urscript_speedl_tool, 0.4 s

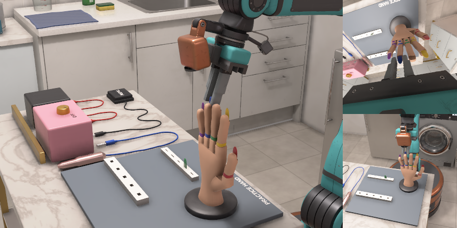R 86 402 1000, -27 95 -14, 44 0 -90, 17. Camera 674, 0 40 92, 100 1 0

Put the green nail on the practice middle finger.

speedl(in_tool([0.015, -0.021, -0.042, 0.00, 0.00, 0.00]), a=5)
rq_move(215)
